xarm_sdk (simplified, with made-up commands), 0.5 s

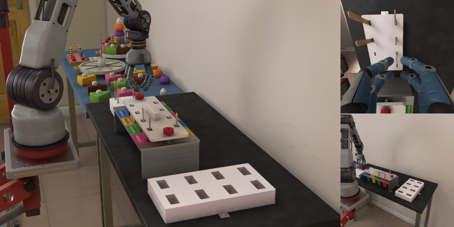R 674 292 121, 0 0 -100, 100 0 0, 14, tips 18 -15 147, 18 15 147, -18 15 146, -18 -15 146. Camera 222 -1509 698, 28 89 -35, 95 -31 -1
arm.set_servo_cartesian([673.9, 292.1, 121.0, 179.8, 0.2, 89.8])
arm.set_gripper_position(92)
arm.move_thumb(18.4, -14.7, 146.8)
arm.move_index(18.4, 15.0, 146.9)
arm.move_middle(-18.4, 14.9, 146.4)
arm.move_ring(-18.4, -14.9, 146.2)

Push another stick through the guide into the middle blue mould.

arm.set_servo_cartesian([673.6, 292.1, 118.4, 179.8, 0.2, 89.8])
arm.set_gripper_position(18)
arm.move_thumb(18.4, -9.7, 146.8)
arm.move_index(18.4, 9.0, 146.9)
arm.move_middle(-18.4, 9.9, 146.4)
arm.move_ring(-18.4, -10.9, 146.2)
